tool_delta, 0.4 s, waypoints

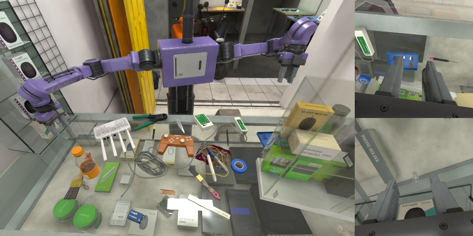R -548 541 528, 0 100 0, -20 0 -98, 50. L 511 385 694, -4 97 -25, 99 0 -14, 34. Base. Camera 1608, 0 67 74, 100 1 0

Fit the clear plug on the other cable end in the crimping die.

R501501517500500504470 L500500500 B500500500
